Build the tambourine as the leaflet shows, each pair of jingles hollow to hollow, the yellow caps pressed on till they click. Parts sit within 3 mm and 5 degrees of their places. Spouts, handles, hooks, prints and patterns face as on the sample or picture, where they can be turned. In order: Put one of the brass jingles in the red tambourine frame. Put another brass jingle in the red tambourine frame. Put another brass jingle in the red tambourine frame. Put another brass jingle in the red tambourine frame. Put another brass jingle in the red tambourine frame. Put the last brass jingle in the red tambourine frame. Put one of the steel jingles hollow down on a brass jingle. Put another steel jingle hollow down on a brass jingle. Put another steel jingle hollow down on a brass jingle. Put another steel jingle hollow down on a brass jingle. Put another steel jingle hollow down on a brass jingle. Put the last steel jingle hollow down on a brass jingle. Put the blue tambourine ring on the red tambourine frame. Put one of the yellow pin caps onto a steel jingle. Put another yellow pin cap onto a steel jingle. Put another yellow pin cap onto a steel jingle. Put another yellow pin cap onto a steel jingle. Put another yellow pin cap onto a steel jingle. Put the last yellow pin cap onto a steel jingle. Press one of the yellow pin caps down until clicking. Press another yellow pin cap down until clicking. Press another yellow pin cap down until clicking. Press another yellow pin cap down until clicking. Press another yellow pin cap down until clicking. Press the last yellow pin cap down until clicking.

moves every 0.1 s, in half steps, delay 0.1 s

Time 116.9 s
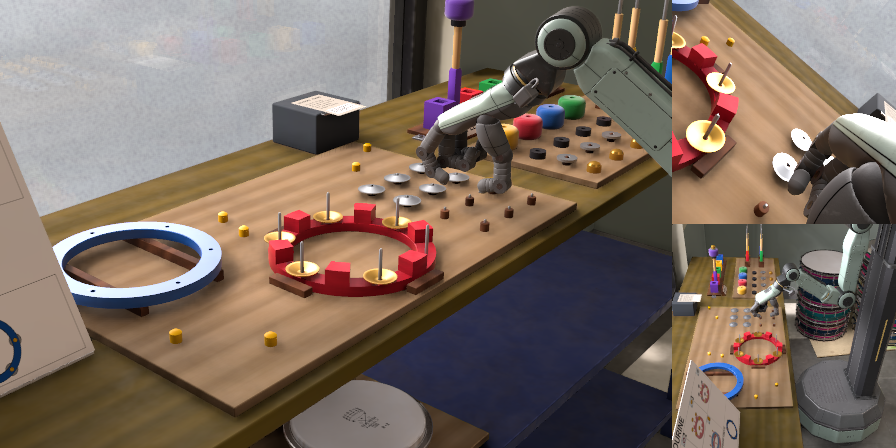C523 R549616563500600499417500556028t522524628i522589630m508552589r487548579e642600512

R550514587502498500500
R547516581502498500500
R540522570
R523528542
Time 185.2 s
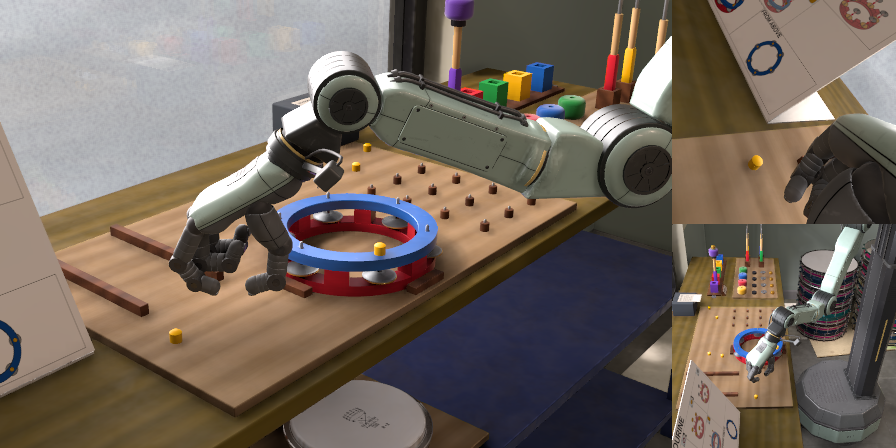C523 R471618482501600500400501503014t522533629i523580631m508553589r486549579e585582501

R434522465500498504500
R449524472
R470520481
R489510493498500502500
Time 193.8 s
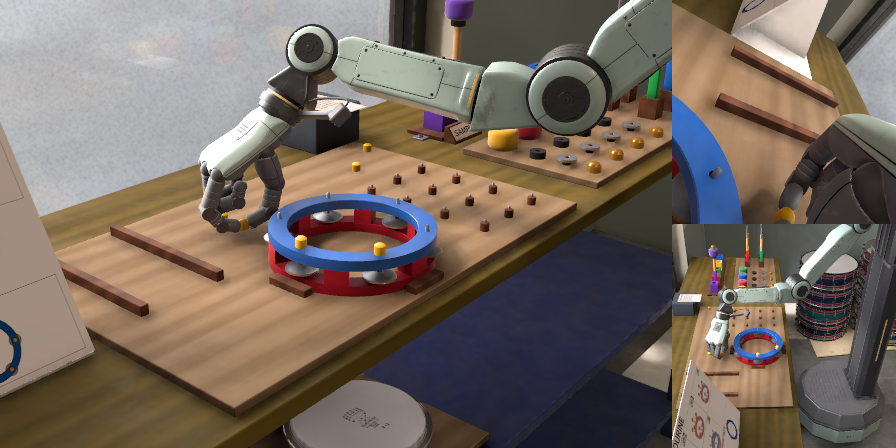C523 R469623545499600500411499455002t523540629i525569630m508553582r486549573e576572535

R535456468500518498500t500503499i500497499r500501499
R538468464500524498500
R538478466500526498500t501504499i501496499
R535492468500518498500t501505499i501496498m500500499r500501499
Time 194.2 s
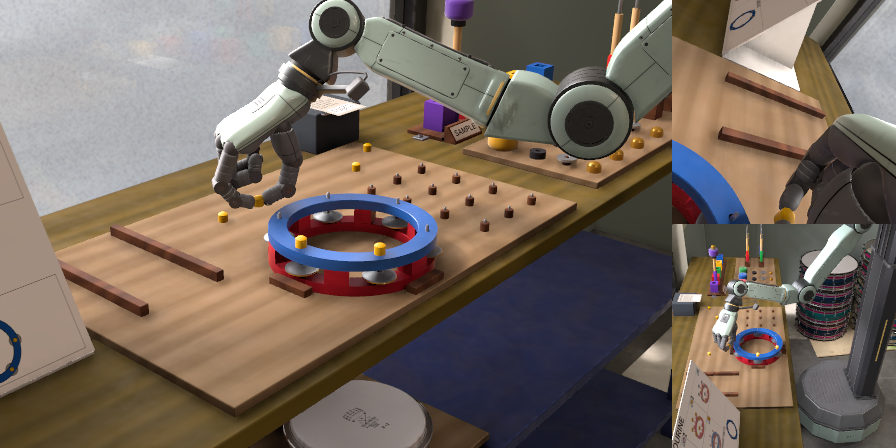C523 R476613538499600500406499466002t522539629i524568631m508553580r486550571e583579529

R527500475500508500500r500501498
R516504484m500501498
R506502495
Rt500503499
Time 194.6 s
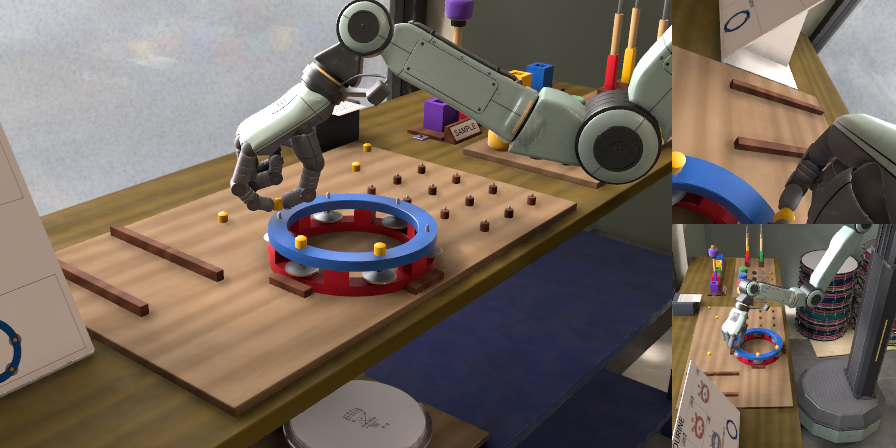C523 R482612533499600500403499475002t523540629i525568631m508553579r486551570e589584525

Ri500497499m500499502r500500501
Rm500499503r500499502
R502504500r500499503
R502508500m500500502
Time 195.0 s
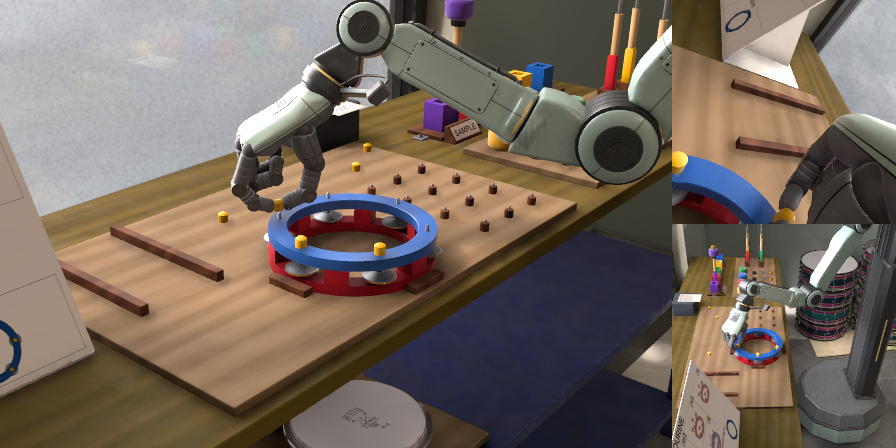C523 R482612533499600500403500475002t522540629i524568631m508553580r486550570e589584525

R500510500
R500510500
hold
R500502500
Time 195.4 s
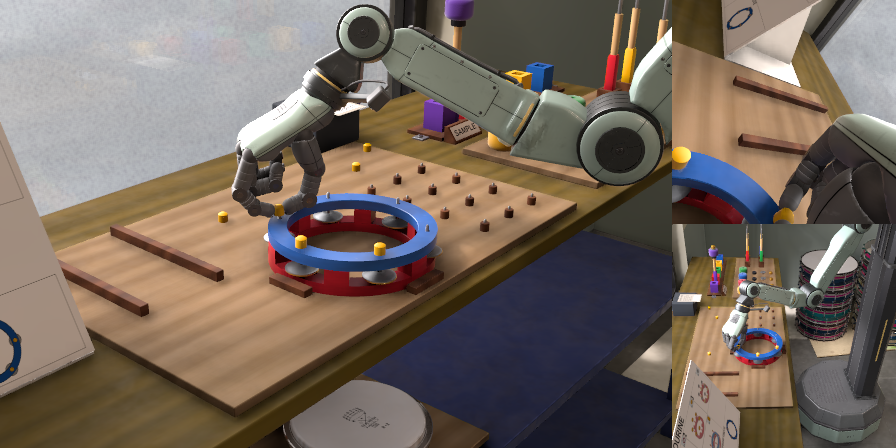C523 R482614533500600500403500474002t522540629i524568631m508553582r486550573e590584525

hold
hold
R500502500t501502499
Rt500501499i500499499
Rt499500500i500501500
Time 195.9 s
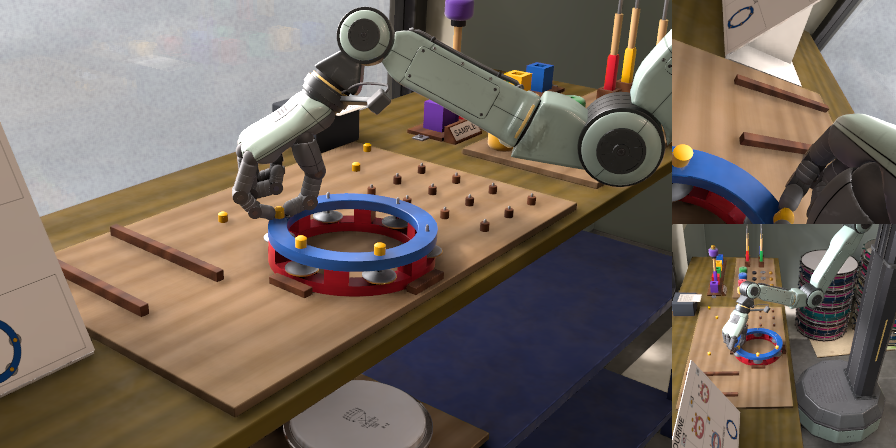C523 R482615533499600500403499474002t522539629i524568631m508553582r486550573e590584525

Rt500499500
Ri500501500
Rt501499500i500501500
Rt500497500i499503500
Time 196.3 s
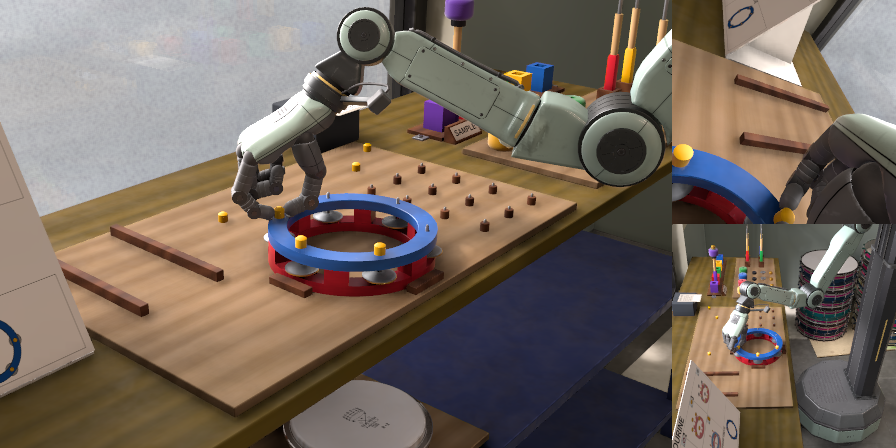C523 R482615533499600500403500474004t522538629i524570631m508553582r486550573e590584525

R498498502t500493502i499507500m500500502r500500502
R495480507t500493500i499509499m500500504r500499504
R486466516500502500500t500497499m500500506r500499505
R470482536500512500500t500500499r500499504
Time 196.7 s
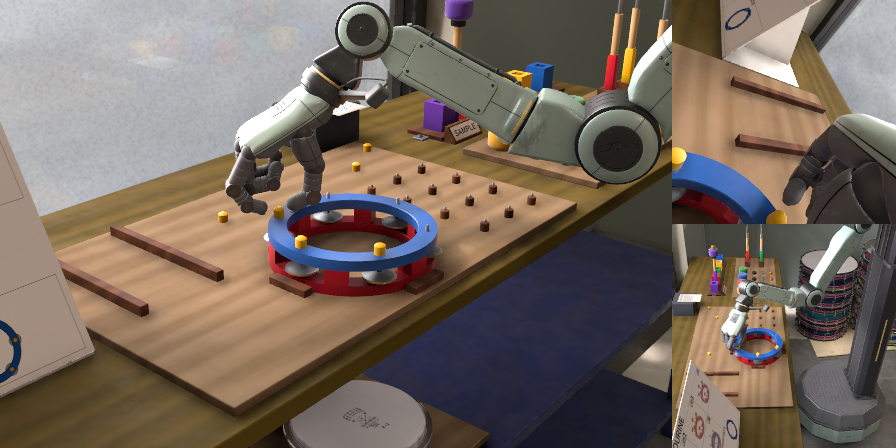C523 R481612534499600500403499475015t523531630i523578631m508553585r486549575e589584525

R456506553500522500500t500502499m499500503r500500503
R447524564500530498500r500500502
R441532567500534500500m500500501
R446536560502532502500m500500501
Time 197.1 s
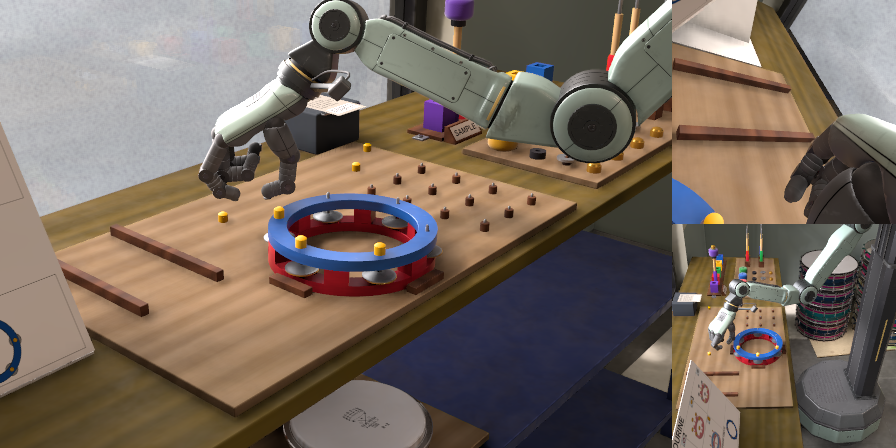C523 R471614546501600499400501492014t522533628i523580630m508553589r486549579e582578529

R456534553502528502500
R464532542502518502500
R474532533
R486522518
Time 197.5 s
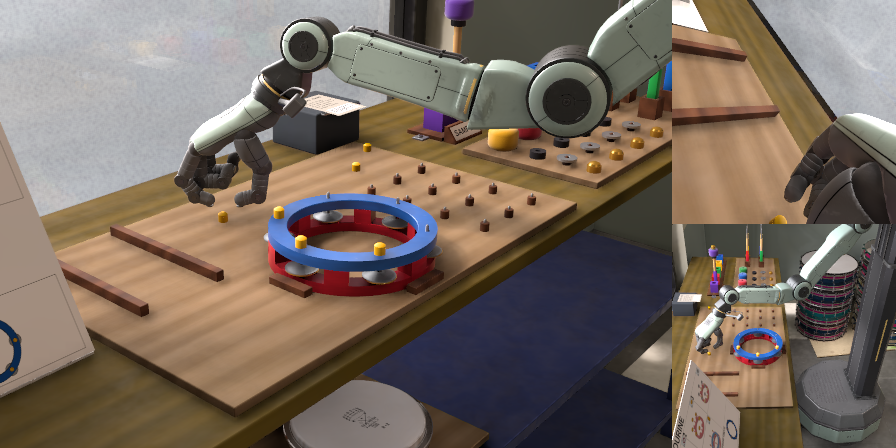C523 R462622557501600500400501509014t522533628i523580630m508552589r486549580e575572533

hold
R500500500500500502500
hold
hold
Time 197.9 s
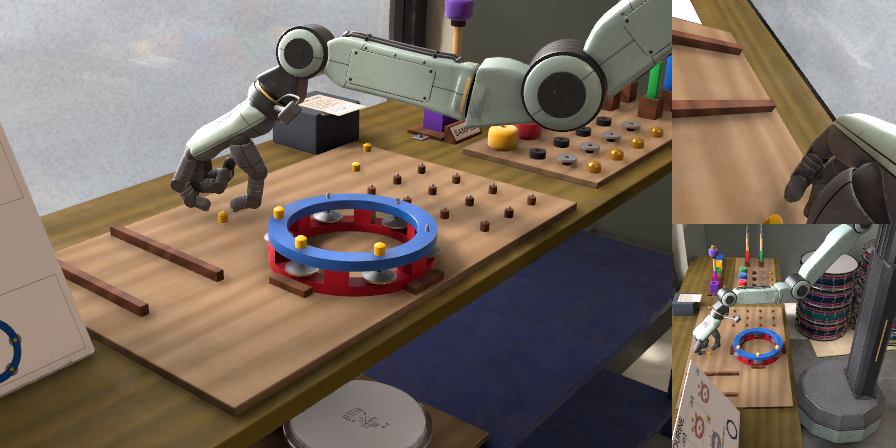C523 R461623558500600500400500509014t522533628i523580630m508552589r486549580e573570534

R498514500t500501500i500498500
R498526498t500504500i501495500
R500522498
R500512500i501495500
